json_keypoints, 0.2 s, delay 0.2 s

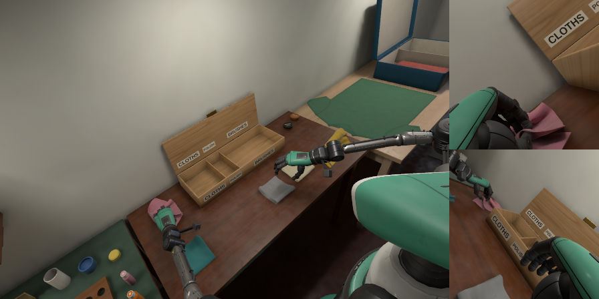R 518 -200 944, 32 22 -92, 75 54 38, 60, tips 15 10 124, 21 84 125, 4 84 125, -13 85 122, -27 87 109. L 793 259 832, 60 -13 -79, -77 15 -62, 1, tips 16 -44 120, 21 -58 123, 4 -62 123, -12 -61 122, -27 -63 109. Base. Camera 97 329 1692, 65 -40 -65, -62 -77 -15
{"right": {"points": [480.2, -226.4, 1054.4, 488.3, -221.8, 928.3, 548.2, -179.0, 959.0], "thumb": [14.8, 9.7, 124.3], "index": [21.4, 84.3, 125.1], "middle": [3.9, 84.4, 125.3], "ring": [-12.6, 84.8, 122.0], "little": [-27.5, 87.1, 109.3]}, "left": {"points": [720.7, 274.5, 925.9, 785.1, 260.2, 825.0, 801.5, 256.9, 838.2], "thumb": [16.3, -43.9, 119.8], "index": [21.0, -58.0, 123.2], "middle": [4.0, -62.4, 123.4], "ring": [-12.3, -61.2, 121.9], "little": [-27.2, -62.9, 109.3]}, "base": [0.0, 0.0, 0.000]}

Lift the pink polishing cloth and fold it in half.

{"right": {"points": [480.2, -226.0, 1054.4, 488.3, -221.5, 928.3, 548.2, -178.7, 959.0], "thumb": [14.9, 9.4, 124.3], "index": [21.4, 84.5, 125.1], "middle": [4.0, 84.6, 125.3], "ring": [-12.6, 85.0, 122.0], "little": [-27.3, 87.0, 109.3]}, "left": {"points": [715.0, 275.8, 923.6, 779.9, 261.4, 823.2, 795.3, 258.4, 835.6], "thumb": [17.5, -52.0, 117.0], "index": [20.0, -52.4, 121.3], "middle": [4.0, -56.9, 122.6], "ring": [-12.4, -57.9, 121.9], "little": [-27.3, -59.2, 109.3]}, "base": [0.0, 0.1, 0.000]}
